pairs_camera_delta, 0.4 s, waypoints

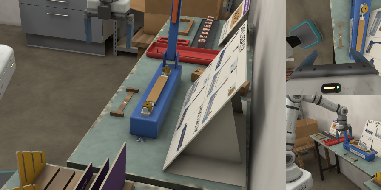R -98 -155 1103, -4 88 48, 97 16 -21, 110. Base. Camera 592, 4 -88 -47

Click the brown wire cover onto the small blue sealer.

done
